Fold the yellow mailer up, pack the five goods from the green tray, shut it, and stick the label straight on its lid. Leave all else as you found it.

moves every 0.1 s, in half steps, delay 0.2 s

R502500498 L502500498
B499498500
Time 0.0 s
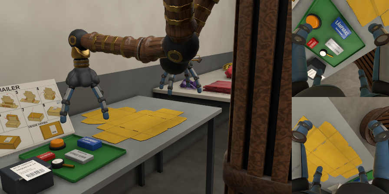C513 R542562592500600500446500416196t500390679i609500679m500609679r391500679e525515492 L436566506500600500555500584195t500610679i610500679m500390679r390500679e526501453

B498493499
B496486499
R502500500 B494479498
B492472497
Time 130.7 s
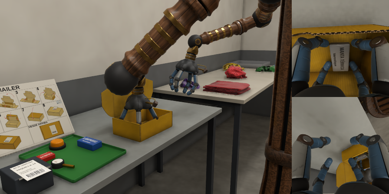C513 R548571624471595489446474420084t500448679i552500679m500552679r448500679e666472646 L488606560500600500506500400091t500556678i556498678m501445678r445502678e479526457

L502418496i500501500
L499394488t500501500e471468493
L493396477e468466488
L474426453e475476461
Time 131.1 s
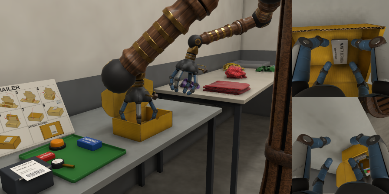C513 R548571624471595489446474420084t500448679i552500679m500552679r448500679e666472646 L488594560500600501506501400092t500556679i556500679m501444679r444500679e478524456

L453464425e484486429
L441488408e492490410
L436498403e497488408
L437500405e502486409
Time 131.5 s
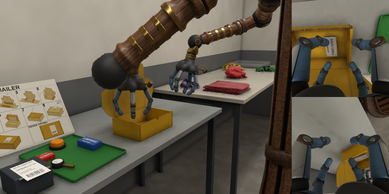C513 R548571624471595489446474420084t500448679i552500679m500552679r448500679e666472646 L481580548500600501506501400093t500557679i556500679m501444679r444500679e472519446

L439502406e504486413
L433502411498498500500e507484421
L428504418498494500500e506482431
L415510445498492500500
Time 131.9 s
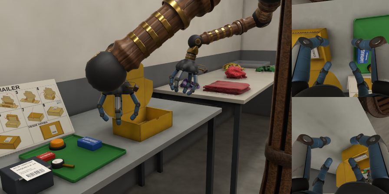C513 R548571624471595489446474420084t500448679i552500679m500552679r448500679e666472646 L466580527500600501506501400093t500557679i556500679m501444679r444500679e473516425

L401520481498490500500
L404522503498490500500
L419524511500492500500
L449524508500494502500
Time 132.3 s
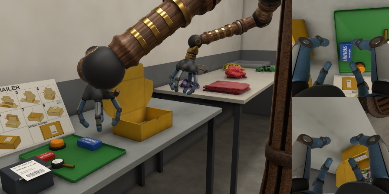C513 R548570623471595489446474420084t500448679i552500679m500552679r448500679e666472646 L446583518501600500512500401093t500557679i556500679m501444679r444500679e473513416

L476526503
L494520501
hold
hold
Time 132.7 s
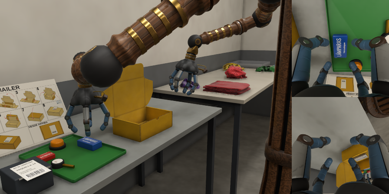C513 R548571623471595489446474420084t500448679i552500679m500552679r448500679e666472646 L436589519501600500515499401093t500557679i556500679m501444679r444500679e471512421

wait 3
L502500500
hold
hold
L500516500t500501500i501500500m499499500r499500500
